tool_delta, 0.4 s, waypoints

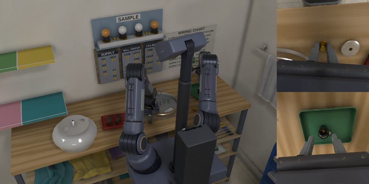R 418 1099 1610, 0 100 0, -39 0 92, 46. L 40 1166 1302, -1 100 0, -98 -1 -20, 19. Base. Camera 2042, -2 58 81, 100 3 0

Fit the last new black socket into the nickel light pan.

R500502508500500589500 L500500501500500500482 B500500500
